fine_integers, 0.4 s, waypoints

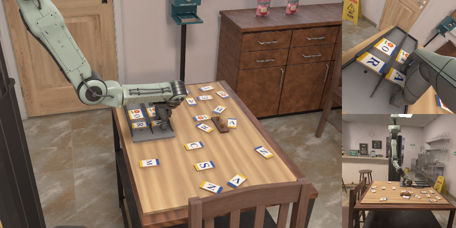R 452 308 25, -9 -1 -100, -23 97 1, 30, tips 22 22 130, 22 90 131, 8 53 82, -14 49 73. Base. Camera 470 -1107 944, 2 85 -52, 100 -1 1
45190,30788,2473,3540,-30336,-45,3016,2160,2216,12960,2161,9023,13128,800,5261,8198,-1371,4921,7290,0,0,0

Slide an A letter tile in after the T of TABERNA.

45108,30670,2106,3530,-30339,-56,4025,1918,1498,13414,2022,9552,13288,800,5261,8898,-1371,4821,7890,4,0,6
